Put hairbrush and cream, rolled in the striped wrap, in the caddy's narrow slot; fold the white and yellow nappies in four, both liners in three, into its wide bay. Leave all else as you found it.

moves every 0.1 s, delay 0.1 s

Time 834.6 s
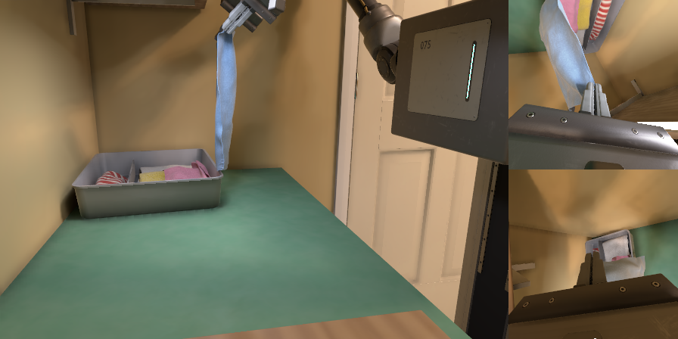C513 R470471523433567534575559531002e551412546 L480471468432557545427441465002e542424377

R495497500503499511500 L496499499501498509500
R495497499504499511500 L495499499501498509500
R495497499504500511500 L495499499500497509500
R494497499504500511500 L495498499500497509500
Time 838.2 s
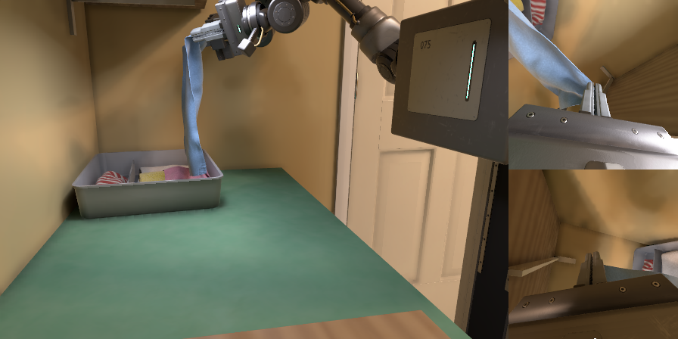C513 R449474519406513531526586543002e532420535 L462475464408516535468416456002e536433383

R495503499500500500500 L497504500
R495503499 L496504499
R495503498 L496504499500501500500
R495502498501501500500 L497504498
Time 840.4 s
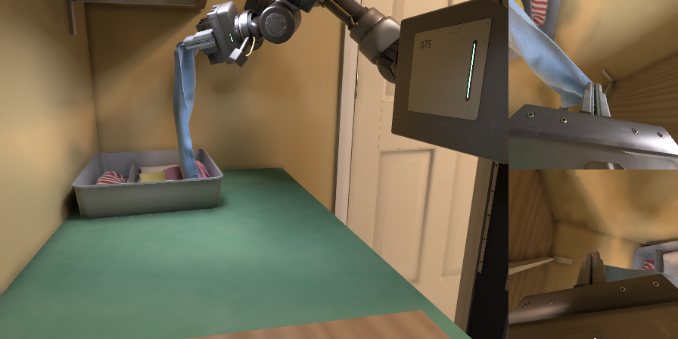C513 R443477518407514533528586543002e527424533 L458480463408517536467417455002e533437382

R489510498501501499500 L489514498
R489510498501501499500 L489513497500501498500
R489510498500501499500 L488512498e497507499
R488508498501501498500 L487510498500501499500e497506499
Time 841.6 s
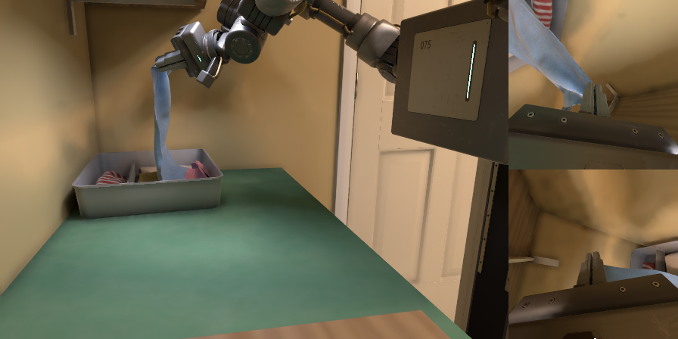C513 R428487516409518538535582545002e516437530 L442491460411522541460420455002e528447379

R487510498501501499500e489518500 L487510498
R488511498501501499500e490516497 L488511497501501499500
R488511498501501498500e491513494 L488511497501501498500
R488511497501501498500e491514494 L488511497501501498500
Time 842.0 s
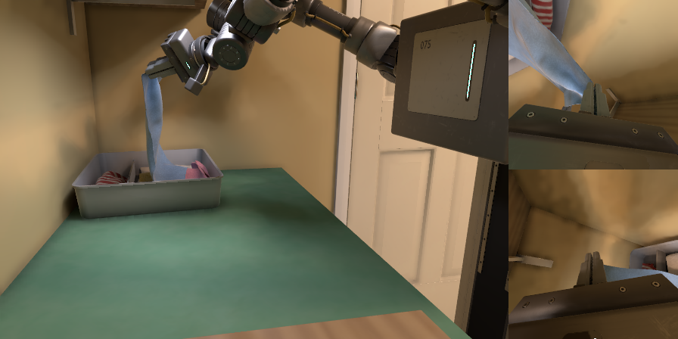C513 R423491515410519540538581545002e513442529 L437496460412524542457422455002e526451379

R488511497501502498500e490518497 L488511497500501498500
R488512498502502498500 L488512498500501498500
R488512498 L487512498501501498500e494517498
R488511497501501499500e492514494 L488512498501501498500e493521495
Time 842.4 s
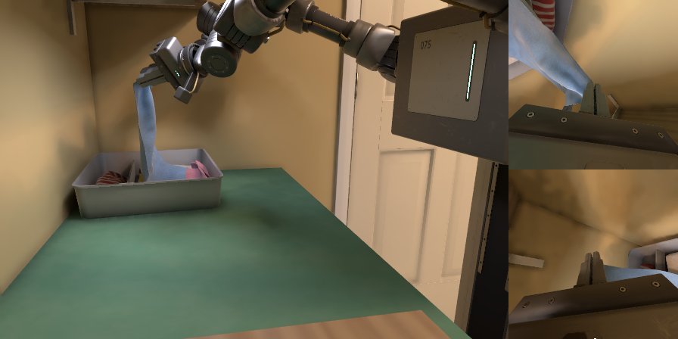C513 R418495514412521543541579546002e509448527 L432500459414526544454423455002e524456380

R488511497501501498500e492517497 L488511497501501498500e494519496
R487511497501501498500e492516495 L488511497501501497500
R487511498501501498500e493512492 L488511498500501497500
R487511498501501497500e493513492 L488511498500501498500
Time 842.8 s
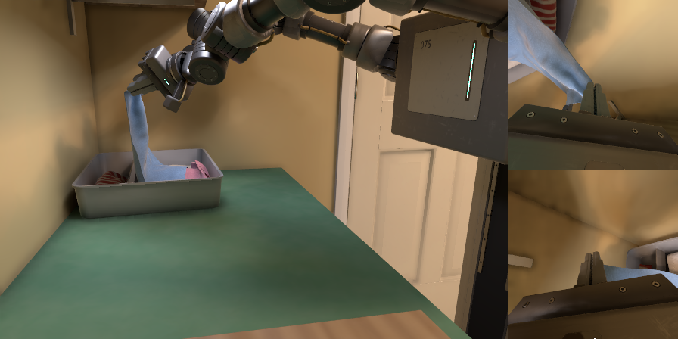C513 R413499513413523544544577546002e507453526 L428504458415528545452425455002e523461379

R487510498501501497500e493515494 L488511497500501498500
R487511498501501497500e493515493 L488512497500501498500
R487511497501501497500 L488511498500501497500
R488510497501501497500 L488511498
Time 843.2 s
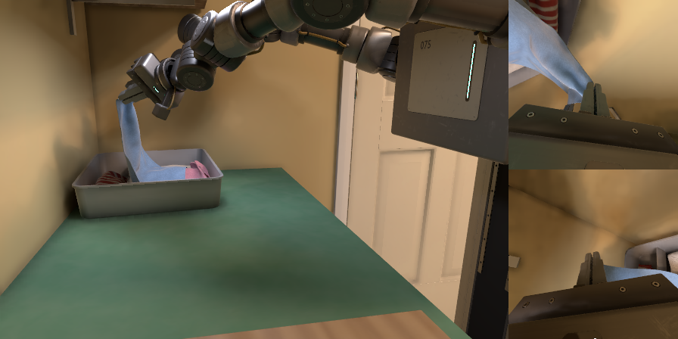C513 R408504512415525546547575546002e504458523 L423509457417530546449426456002e522466381

R490509497500501498500 L490508498501501498500
R493506498500501499500 L493506498
R496503499 L496503499
L499501500
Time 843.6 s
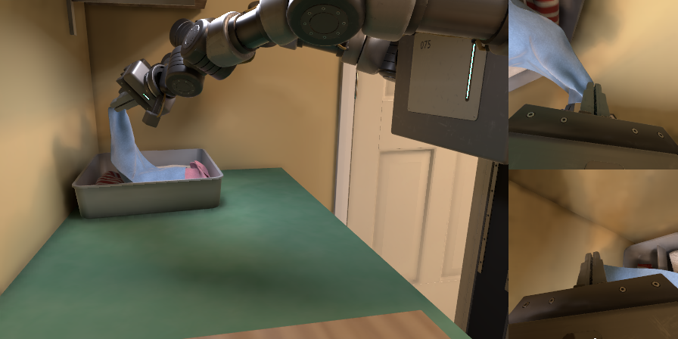C513 R404507511416527548550574546002e503461519 L419512456418532547446428456002e521471383

hold
hold
hold
hold
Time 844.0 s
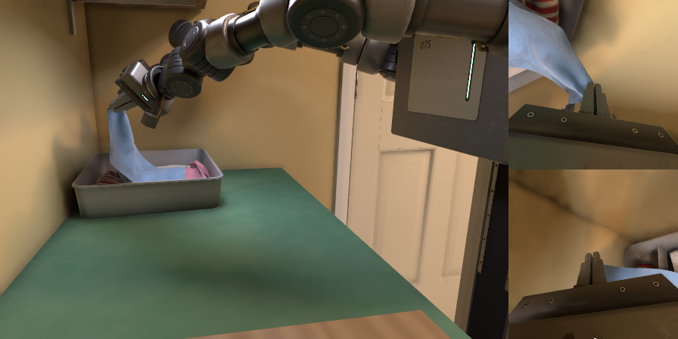C513 R404508511416527548550574546002e502461518 L419513456418532547446428456002e521472383

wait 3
R504501500500501497500 L504501501500500498500
R508503501499501495500 L507502501499501496500
R513505501499502492500 L512503502499502495500
R517507503498502491500 L515504502499502494500
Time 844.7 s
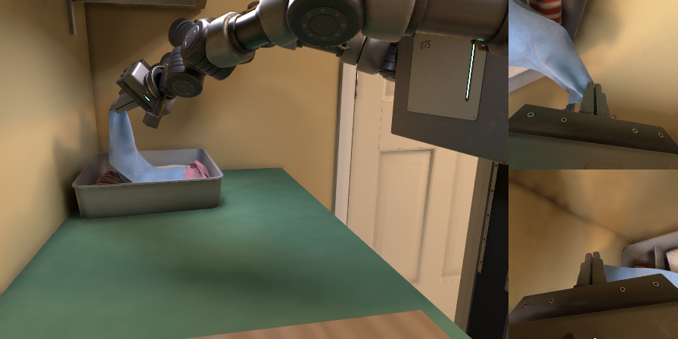C513 R405508511418530548553572545002e503461519 L420513457419534548444429457002e521471383

R519508503498502490500 L518506503499502493500
R520509503497502490500 L518507502499502492500
R520510503497502491500 L518509503499502493500
R520510504497502492500 L517510503499502493500
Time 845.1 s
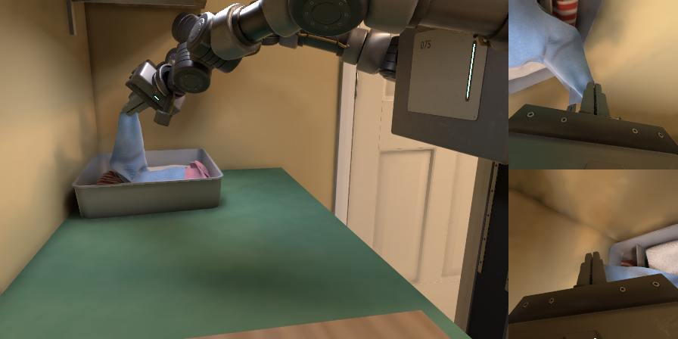C513 R412511513423541549562566542002e503460521 L426515457424542549437434459002e521467380

R520511504498502492500e504493505 L518511503499501493500
R520511503497501492500e504489503 L518510503499501493500
R520511503497501492500e504490504 L518510503499502494500
R521511503497501492500e504490504 L518510503499502494500
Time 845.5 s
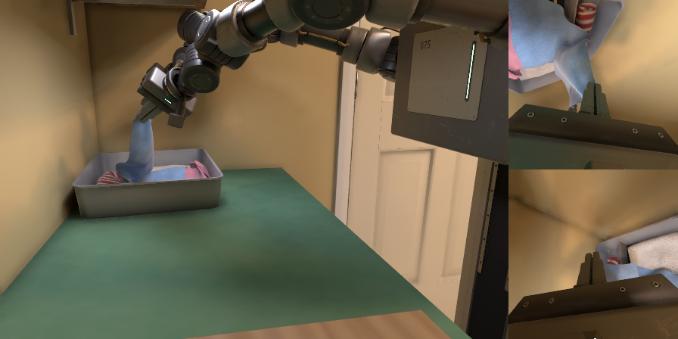C513 R420516514430552548570560538002e505457524 L434520459429550550430440461002e522465378

R520512504497502492500e504490502 L518512503499502493500
R520512503497502492500e504489501 L518512504499502493500
R519513503498502492500e504490500 L518513503499502493500
R519514503498502492500e503494502 L518513503499502493500
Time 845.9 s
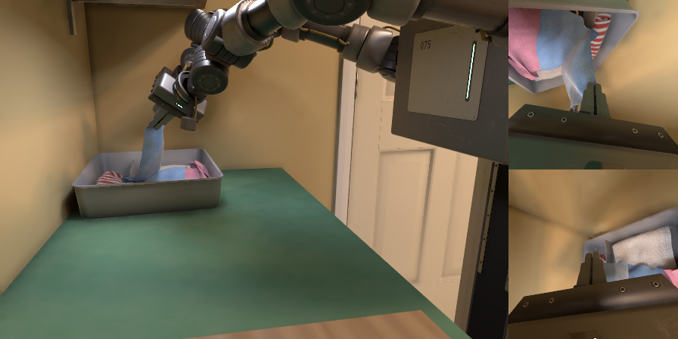C513 R427520515435560548576555534002e506454525 L440524460434556551425445464002e522465377

R518515503498502492500e502499505 L518514503499502493500
R518515503497501492500e501501507 L518514504500502493500
R518515503497501491500e502498505 L519515504500502493500
R519515503498501492500e503494501 L518515503500502493500
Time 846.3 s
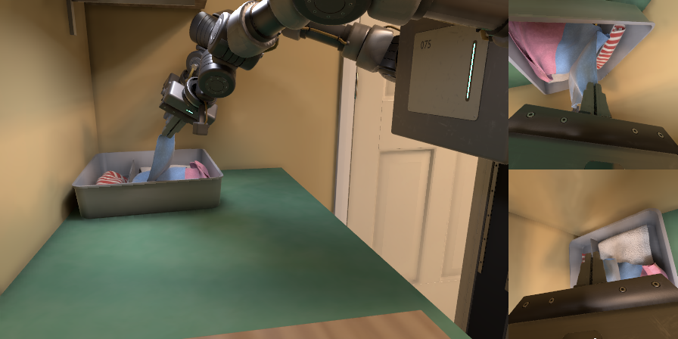C513 R435526517444568547583547531002e507452527 L448530462442562552419452466002e522465376

R519514503498502492500e502496501 L518514502500502493500
R518514502498502492500 L517514502500502493500
R517515503498502492500 L517514503499502494500
R517517503498501493500 L516515503499502494500
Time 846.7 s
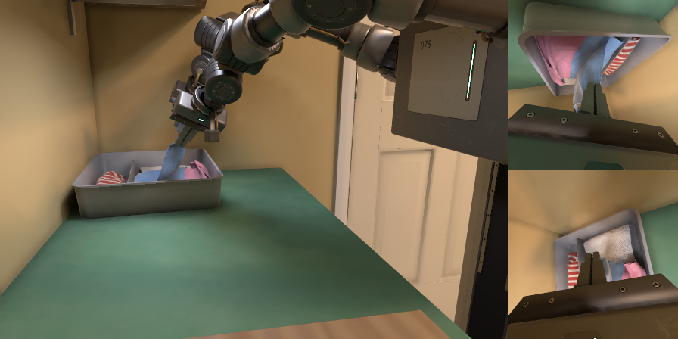C513 R442532518453575546588538528002e508452527 L454535463449567553414460468002e521467376

R516517503498501494500 L516515503499502494500
R516516503499501495500 L516515503500502495500
R516516502499501495500 L517515503500502495500
R516516502499501494500 L516515502499502495500
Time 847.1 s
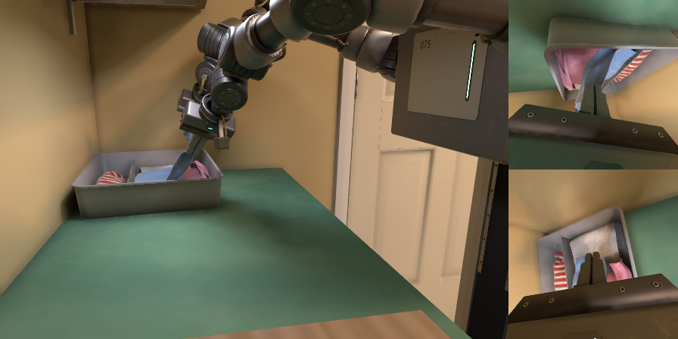C513 R448539519459579545591532526002e507455530 L461541464455571554411466471002e521469376

R516515503499502494500 L516514503499502494500
R516515503499502494500 L517514503499501494500
R514512503499501495500e500501501 L515511503500501495500
R512507502500501495500e500497497 L511507502500501496500
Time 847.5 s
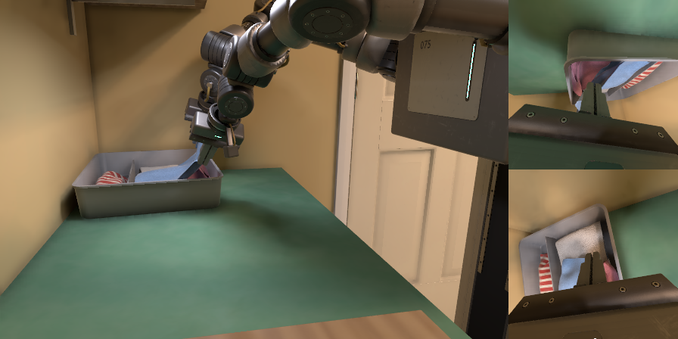C513 R454545520466583544594526524002e507457531 L467547465461575554408472473002e521472376

R507503501e500496496 L506503500501501497500
hold
R501500500
hold
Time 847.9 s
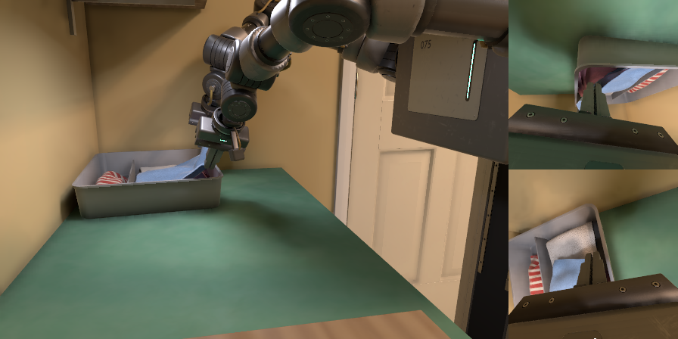C513 R457546521469584545595522523002e507456530 L469548465464575555407475474002e520472375

hold
hold
L504500501
L507500502
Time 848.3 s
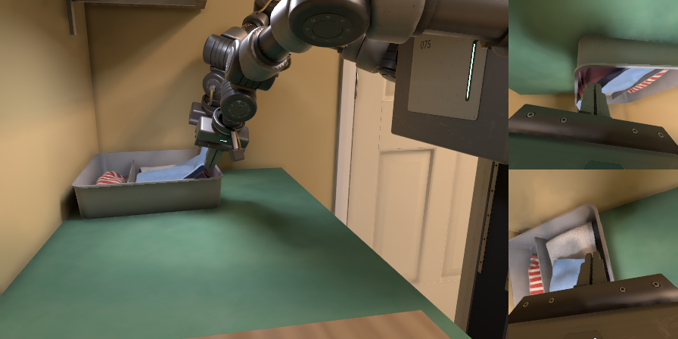C513 R457546521469584545595522523002e507456531 L469548465464575555407475474002e520472375

R498500500 L508499502500500501500
R496499500499499500500 L505498502
R493498499 L497497500501501500500
R490496498498500499500 L490496499502501499500e500499501
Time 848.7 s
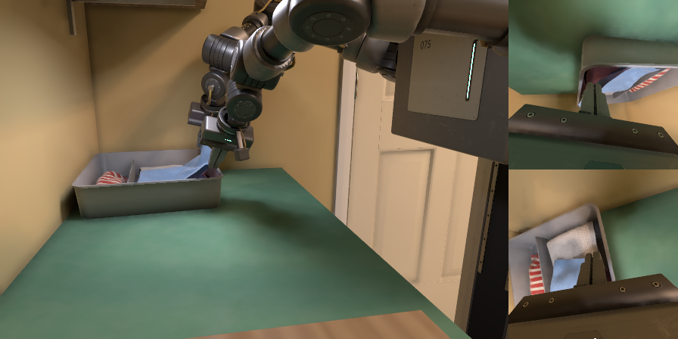C513 R456546521469584544594523524002e507456531 L471548466464575555407474474002e520472375

R487496497 L485495497502501498500
R486496497499500498500 L484495497502501498500
R486497497499500498500 L483495497502501499500
R486497497499500498500 L483496497502501500500
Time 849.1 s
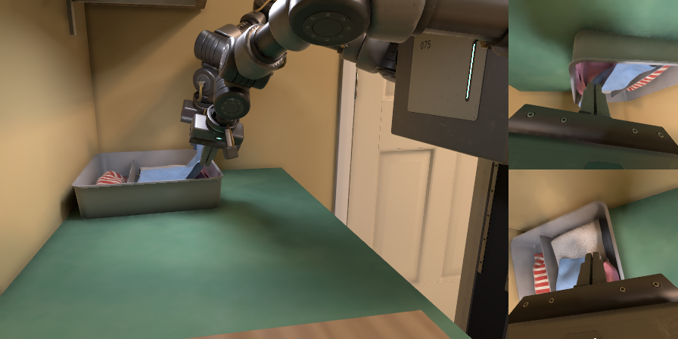C513 R450544520471586542595521523002e506456528 L465546465466574558406477474002e520472375

R485498496499500498500 L483497497502500500500
R484499497499500498500 L484499497502500500500
R483499496 L484499497503500500500
R483499497499501499500 L483499497
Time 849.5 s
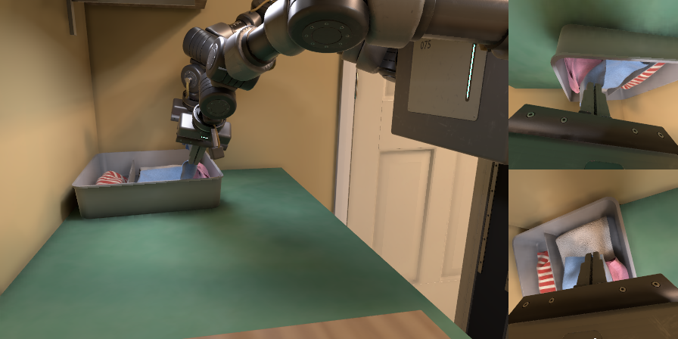C513 R444544518473587541596519523002e505458524 L458545464466573560406478474002e520475376

R483499497498501499500 L483499497502500501500
R483500497498500498500 L483500497502500501500
R484502497 L484501497502500502500
R485505496498500499500 L483502497502500502500
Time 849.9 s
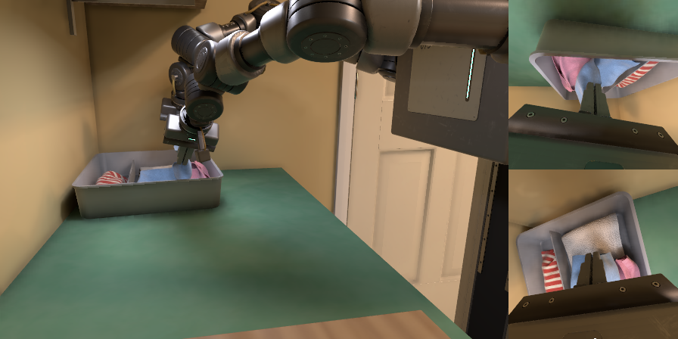C513 R437544517475588539596517522002e503460518 L452545463465570562406477473002e520478377

R485506496497500500500 L484504497502500503500
R485507497497499501500 L483506497502499503500
R486508497497499501500 L484506498502499503500
R486508497497500500500 L483505497502499503500
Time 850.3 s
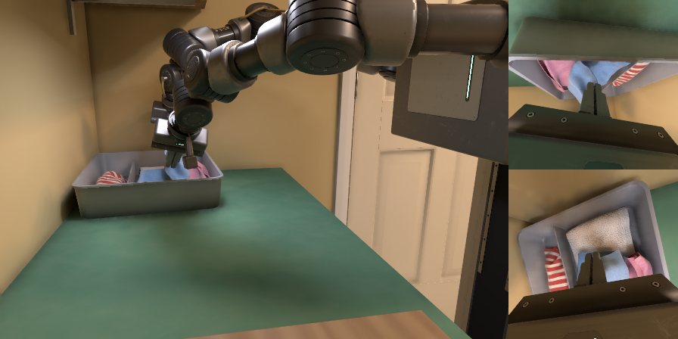C513 R432546516475590536596518522002e502463516 L446547462463568563407475473002e520481379

R485508497497500500500 L484506497502499503500
R485509496497499501500 L484506497501499503500
R486510497496499501500 L485507497500499503500
R488511498496499501500 L485507497500499503500
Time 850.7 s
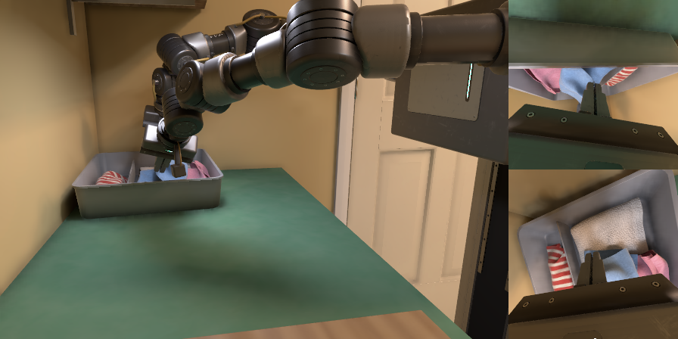C513 R427550514474591532596519522002e500468512 L440549461460565564409472471002e520486382

R488512498496500501500e497519494 L485507497500499503500
R488512497497499501500e497521493 L486508497500499502500
R490510497497500501500 L488506497500499502500
R492507498 L491505499
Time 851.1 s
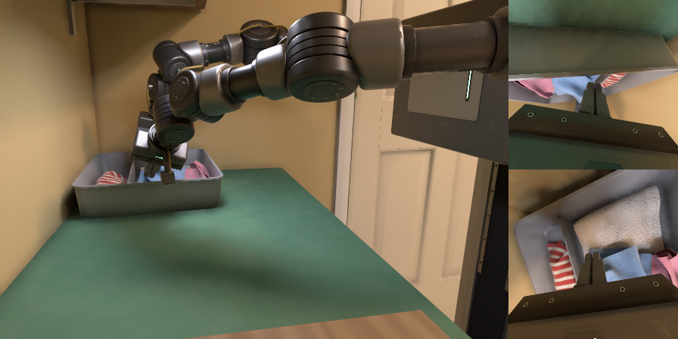C513 R421555513473592527595522522002e499477508 L433553459456564564410468470002e521492388

R496503499499500501500 L495501499500499501500
hold
hold
hold
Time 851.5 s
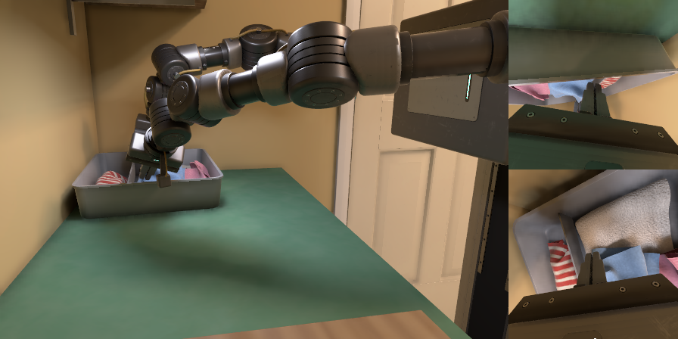C513 R420556513472592526595523521002e498478507 L432553459455563563411468469002e521494390

R500500500
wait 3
R500500500500500499510 L500500500500500500510
R500500500500500499504 L500500500500500500504
R500501499500500500507 L500501500500500500506
hold
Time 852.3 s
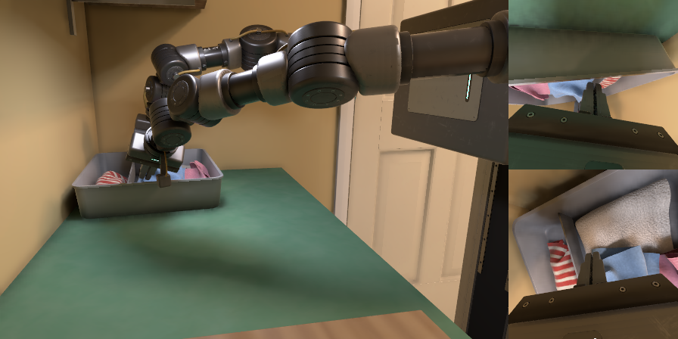C513 R420556513473593526595522522006e498479506 L432553459455563563411468469003e521494390

R499500500500500500509 L500500500500500500505
R499500500
R498501500500500500505 L499500499500500500506
hold
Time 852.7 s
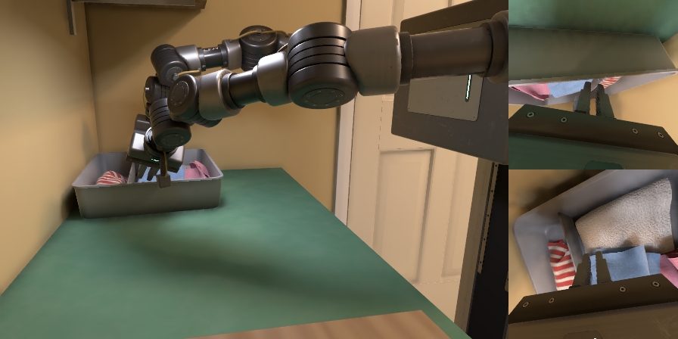C513 R420556513472593526595522521011e498479505 L432553459455563563411468469011e521494390

R498499500500500501507 L500499499500500500506
R498498500499500501500 L500498499500500501500
R498498500499500502505 L499498498500500501506
R498498500 L499498498
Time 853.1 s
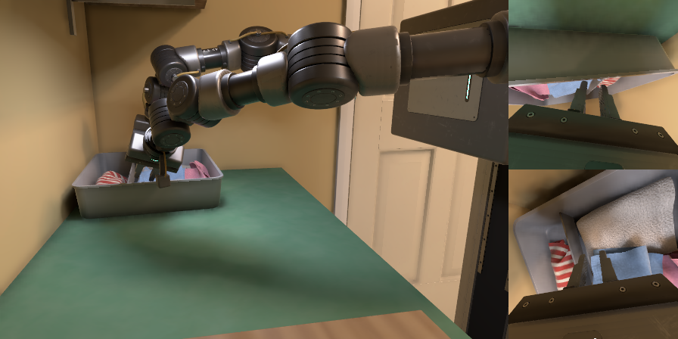C513 R419556513471592526595523521028e498479506 L432553459455563563411467469028e521494390

R498497501500500502500 L500497498500499501500
R499494501 L501494496
R500491500500499502504 L501492494500499501503
R500489499 L502490494499500501500
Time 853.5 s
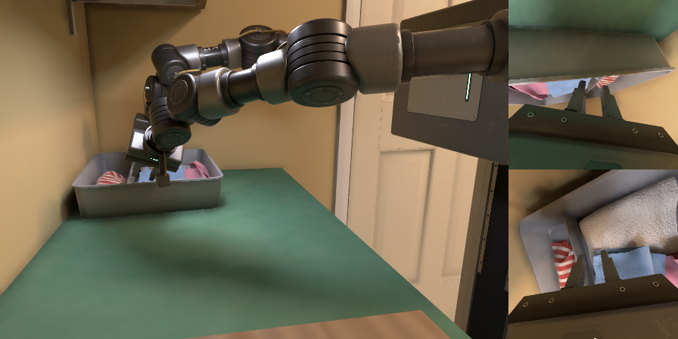C513 R418555514470592525594525521028e498478508 L431552458454563563411466469029e521493388

R500489500 L502490494499500502500
R499490501499500501500 L502490495e497487489
R501490501500500502507 L503490493500499501507
R506489499502500504500 L507488493499499501500
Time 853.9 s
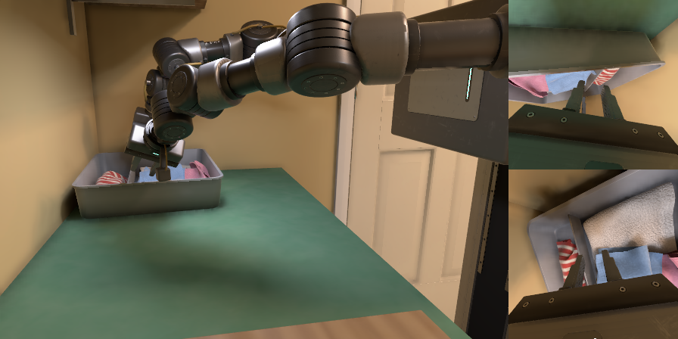C513 R418551513468591525594527522032e499475510 L432548456452562562412464468032e520488383

R511487498503500506506 L512486493499499502506
R515486497504500508500 L516485492498499502500
R516485496504500508506 L517485491498499502506
R517486496504499508500 L517485491497499501500
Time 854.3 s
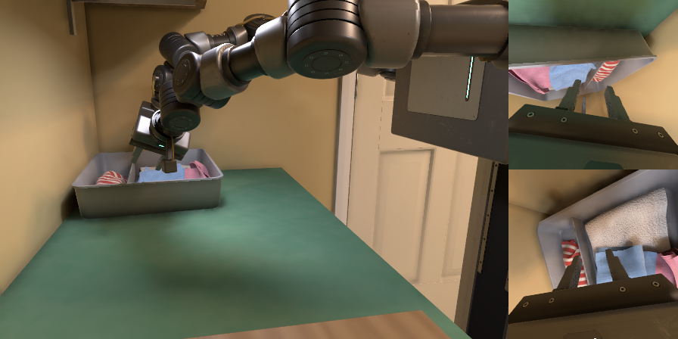C513 R422546513461588528591533523045e501469519 L436543453450562560413462468045e520481375

R517486496504499508506 L517485492497499501506
R517486496505499508500 L517485492497499501500
R516487497505500508503 L516486492498499502503e504478486
R512489497504500506500 L513488493498499501500e504482489
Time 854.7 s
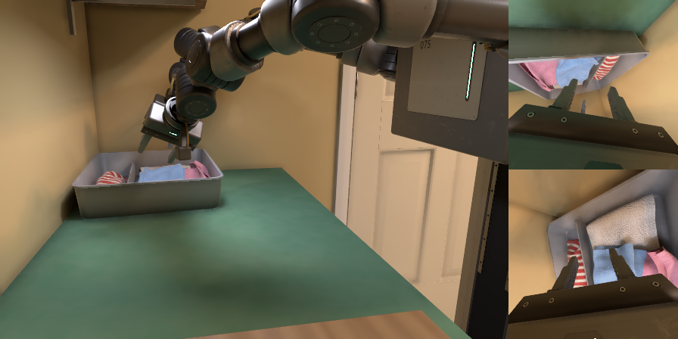C513 R429540511450580533586543527060e504462527 L443537449447563557415458468060e521471366

R509493498502500504500 L509492495e503488493
hold
hold
L500500500500500500500
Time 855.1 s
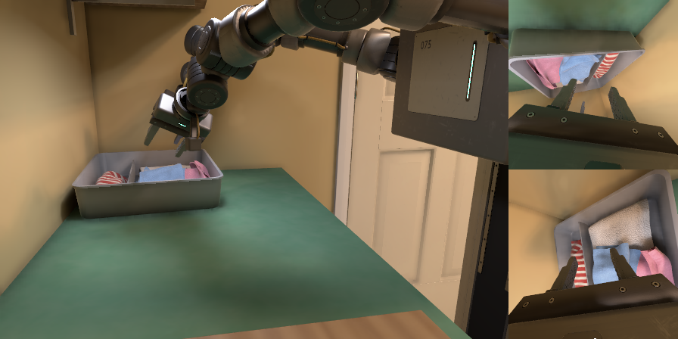C513 R432538511446577535584546528060e505461528 L446534448447564555416457468060e522468364

hold
R501499499500500500503 L501500500500500500504
R506498497 L506498498499500500500
R513495493499500500510 L512496496497499500508
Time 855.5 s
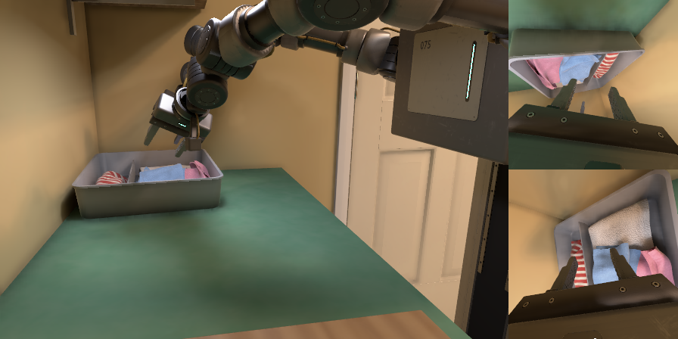C513 R432538511446577535584546528060e505461528 L446534448446564555416457468062e522468364

R523492487497500499500 L521492492495498500500
R530488481496499499506e507479501 L529489489494498500507
R535487479495499499500e509473499 L534487487493498500500
R536486478495499499507e510469496 L535487486492498500506
